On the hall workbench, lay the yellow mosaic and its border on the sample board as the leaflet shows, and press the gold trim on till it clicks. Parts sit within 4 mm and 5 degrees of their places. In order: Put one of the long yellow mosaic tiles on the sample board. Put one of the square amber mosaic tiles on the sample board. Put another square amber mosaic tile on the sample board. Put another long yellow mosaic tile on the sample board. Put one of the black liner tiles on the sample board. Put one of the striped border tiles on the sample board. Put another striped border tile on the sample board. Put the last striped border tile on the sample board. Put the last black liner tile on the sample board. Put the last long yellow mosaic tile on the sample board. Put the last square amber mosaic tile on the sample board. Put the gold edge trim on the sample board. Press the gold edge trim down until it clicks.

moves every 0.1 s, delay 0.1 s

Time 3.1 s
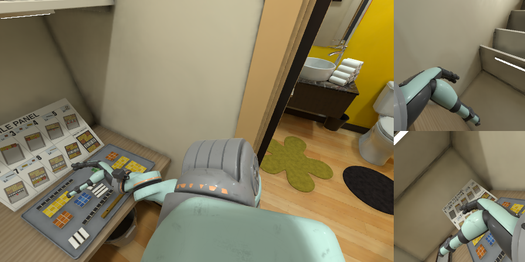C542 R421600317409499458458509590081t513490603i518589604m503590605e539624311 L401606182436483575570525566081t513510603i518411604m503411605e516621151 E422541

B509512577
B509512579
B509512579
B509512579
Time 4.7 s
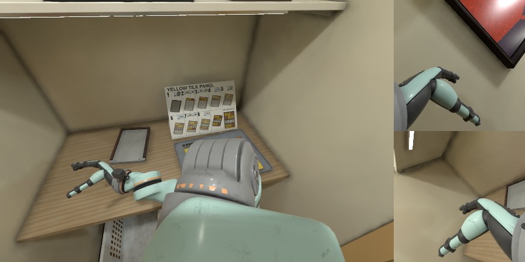C542 R421600317409499458458509591081t513490603i518589604m503590605e539624311 L401606182436483575571525566081t513510603i518411604m503411605e516621151 E422541

hold
hold
hold
hold
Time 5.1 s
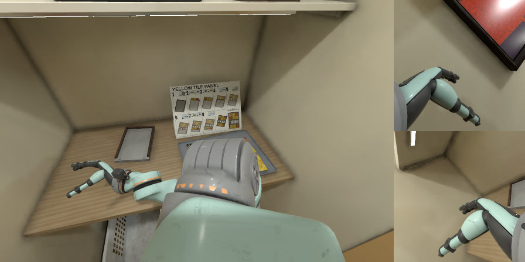C542 R421600317409499458458509591081t513490603i518589604m503590605e539624311 L401606182436483575570525566081t513510603i518411604m503411605e516621151 E422541

hold
hold
R499503500e499506492 L499503500e500503498
R499509500e497515483 L499509500e499509497
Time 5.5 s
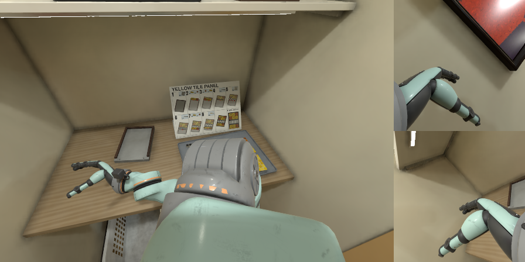C542 R421600317409499458458509590081t513490603i518589604m503590605e539624311 L401606182436483575570525566081t513510603i518411604m503411605e516621151 E422541

R499516500e496522481 L499516500e499516496
R499522500e497525481 L499522500e499518496
R499525500e498524483 L499525500e499519495
R499523500e498522487 L499523500e499518496
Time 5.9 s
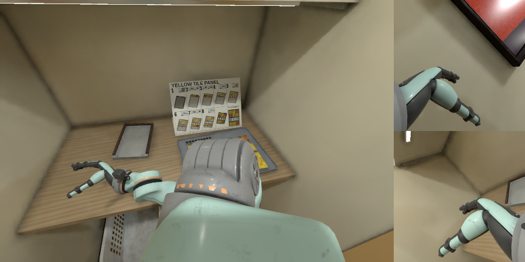C542 R422601317409499458458509590081t513490603i518589604m503590605e538627303 L402607182436483575571525566081t513510603i518411604m503411605e516622149 E422541

R500519500e498521490 L500520500e500517497
R500517501e498520492 L500517501e500517497
R500517501e497520493 L500516501e500517498
R500518500e498520492 L500518500500500499500e499517497
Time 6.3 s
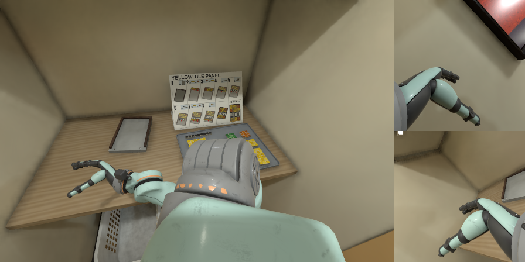C542 R425602316409499458458509590081t513490603i518589604m503590605e541627297 L405608181436483575570525566081t513510603i518411604m503411605e519620147 E422541

R500518500e497520492 L499518500e499517497
R499518500e497520492 L499518500e498517497
R499517500e497520492 L500517500500500501500e499516496
R500512500e496520492 L500512500e499516497
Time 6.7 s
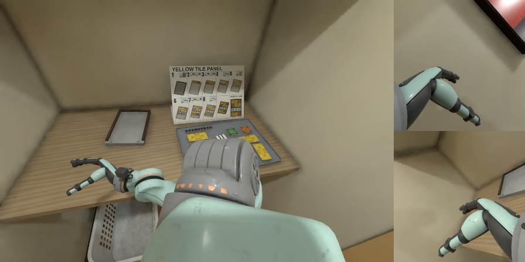C542 R429601315409500458458509590081t513490603i518589604m503590605e544626293 L409607180436483575571524566081t513510603i518411604m503411605e522617145 E422541

R501505500e495515492 L500505500e500511498
Le500503498
hold
L501499501
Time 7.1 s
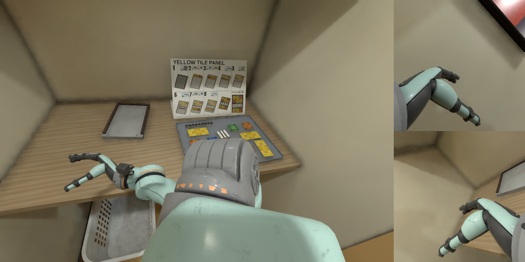C542 R432598315409500458458509590081t513490603i518589604m503590605e545625289 L412604180436483575571525566081t513510603i518411604m503411605e525615143 E422541

hold
hold
Rm500499500
Ri498500500m500484499
Ri496500500m500463488
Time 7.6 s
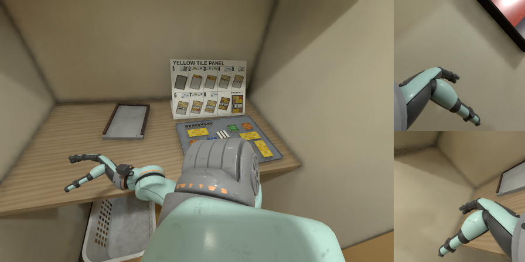C542 R432599315409499458458509590081t513490603i518589604m503589605e545626289 L412605180436483575571525566081t513510603i518411604m503411605e525616143 E422541

Ri496500500m501454468
Ri497500500m502466463
hold
hold
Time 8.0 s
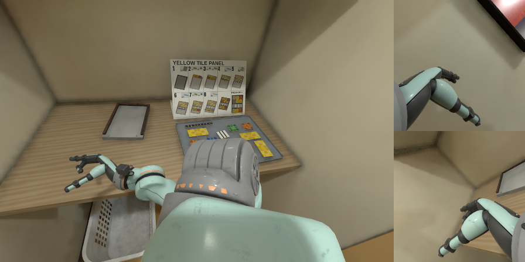C542 R432599315409499458458509590065t513490603i514589604m504545583e545626289 L412605180436483575571525566081t513510603i518411604m503411605e525616143 E422541

Rm500499494
hold
R504502506500500498500t500506501i500495501e505499508
R509506516499501496500t500511501i500489501e513495520
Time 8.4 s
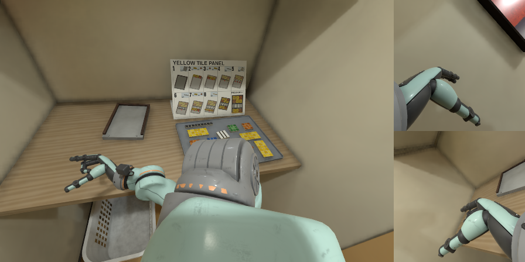C542 R432599315409499458458509590061t513489603i513589604m505537563e545626289 L412605180436483575571525566081t513510603i518411604m503411605e525616143 E422541

R516510527499502493500t500508501i500492501
R522515536499502490500t500505500i500494500
R525518540498502488500t500501500i500498500
R526517541498502488500t500511501i500488501m500500498 L500499500
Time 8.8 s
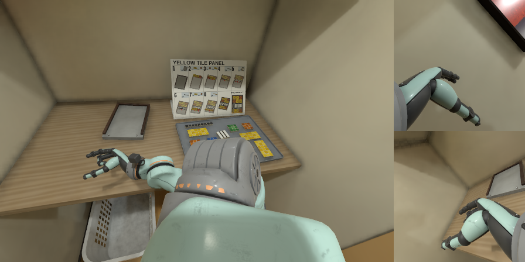C542 R437603324409507460461513591046t513499605i513579605m505536563e554621301 L412604180436483575571525566081t513510603i518411604m503411605e525616143 E422541

R525517540498502488500t500503500i500498500m500500499
R525518540498502487500t500509500i500491500
R530514536498503487500t500498499i500504499m500500501
R537509530498503488500
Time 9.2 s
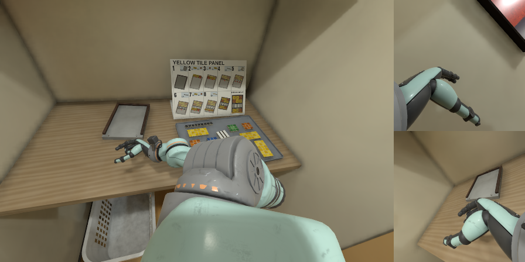C542 R450613344411524461467524591036t513506605i513571606m505536562e566608316 L412604180436483575571525566081t513510603i518411604m503411605e525616143 E422541

R543502518499502489500
R547493506499502490500t500498500
R549489499499502491500
R550488497499501492500e530446478
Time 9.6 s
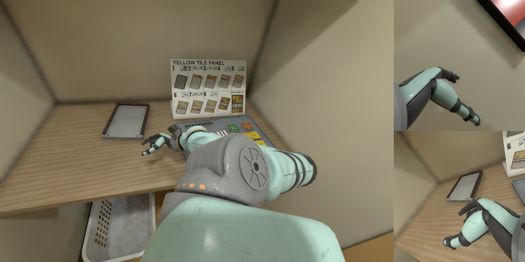C542 R467615353415537463474531591040t513504604i513575605m505536562e580586319 L412604180436483575571525566081t513510603i518411604m503411605e525616143 E422541

R550488497499501492500e523475457
R549487497499501492500e514504441
R549488496499501492500e505517439
R549488496498501492500e499517447
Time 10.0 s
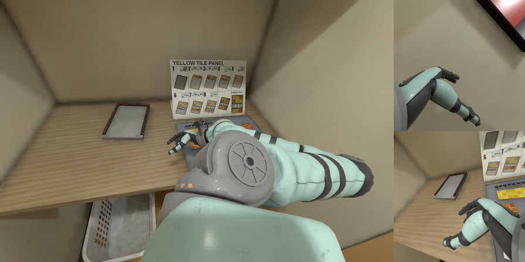C542 R492610352420549465482536591040t513503604i513575605m505537562e590574302 L412605180436483575570525566081t513510603i518411604m503411605e524616143 E422541

R549488496498500492500e496511458
R549489497498500492500e495509466
R550490497498501492500e494507472
R550491497499501492500e494505478
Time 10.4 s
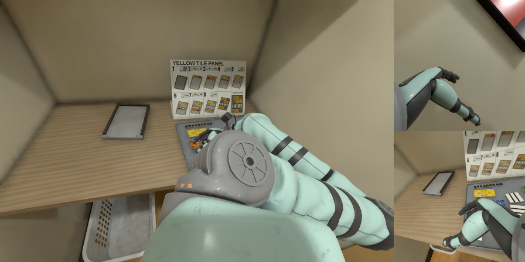C542 R515605351426557465488540591040t513503604i513575605m505537562e589578282 L412605180436483575570525566081t513510603i518411604m503411605e524616143 E422541

R550494498499501492500e495504483
R550498499498501492500e495507490
R550500499498500491500e494512496
R550502500498501492500e494514499
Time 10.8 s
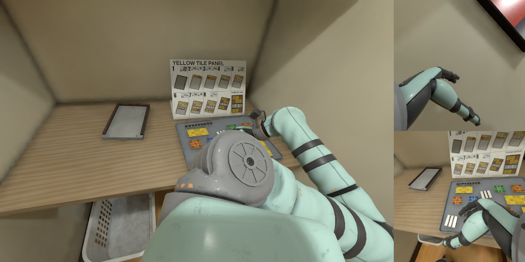C542 R538602350432565466495542590040t513503604i513575605m505537562e587580274 L412605180436483575571525566081t513510603i518411604m503411605e524616143 E422541

R548503500498501492500e495512503
R543503499498501493500e496511505
R534503499498501494500e497509506
R523503499499500495500e497509506
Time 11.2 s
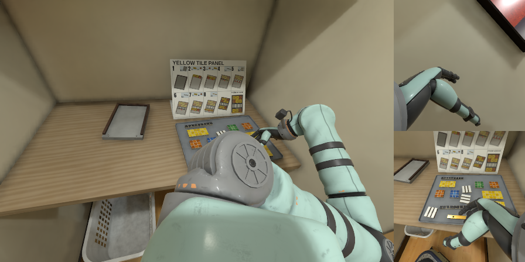C542 R557603350439571465501544590040t513503604i513575605m505537562e585586275 L412604180436483575570525566081t513510603i518411604m503411605e524616143 E422541

R513502500e498506504
Re499503502
hold
hold
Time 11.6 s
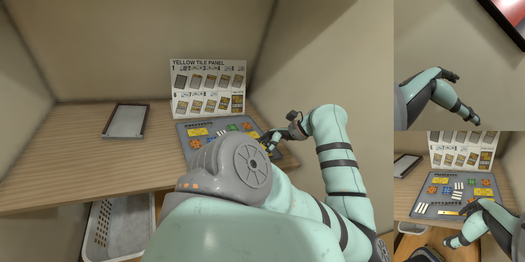C542 R567603350442574465503545589040t513503604i513575605m505537562e584587276 L412604180436483575571525566081t513510603i518411604m503411605e525616143 E422541

hold
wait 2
R498498500
hold
hold
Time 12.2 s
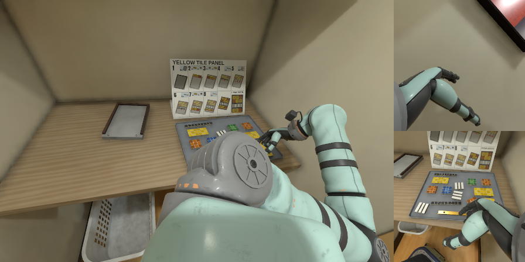C542 R567603350442574465503545589040t513503604i513575605m505537562e584588276 L412604180436483575571525566081t513510603i518411604m503411605e525616143 E422541

hold
R497500502
R490503511502497503500e500503508
R478508526504494508500e502502519
R465514542507492512500e502503530
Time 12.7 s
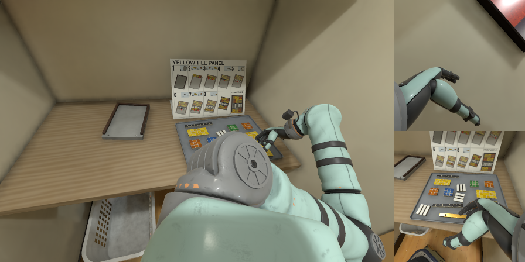C542 R563605354441572464498543590040t513503604i513575605m505537562e584588279 L412604180436483575570525566081t513510603i518411604m503411605e524616144 E422541

R455519553510491514500e500505540
R448524560513491512500e498504546
R446528561515493509500e494504549
R448530558517495505500e491502548
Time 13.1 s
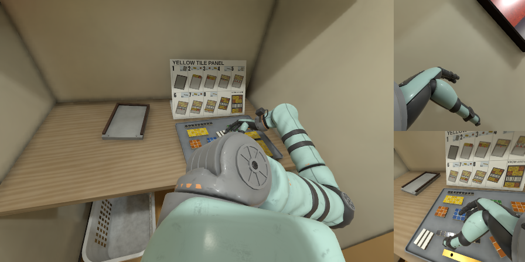C542 R546613374433566464480530593040t513503604i513575605m505537563e584589296 L411604180436483575571525566081t513510603i518411604m503411605e524616143 E422541

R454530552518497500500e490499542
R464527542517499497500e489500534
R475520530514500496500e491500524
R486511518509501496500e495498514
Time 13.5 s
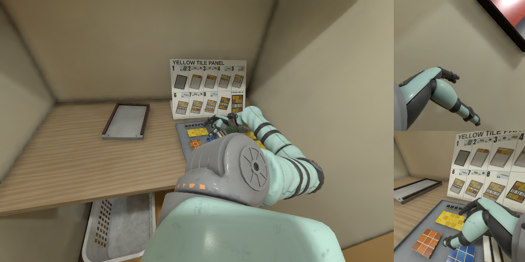C542 R525628399434572477472505596040t513503604i513575605m505537563e580589315 L412604180436483575571525566081t513510603i518411604m503411605e525616143 E422541

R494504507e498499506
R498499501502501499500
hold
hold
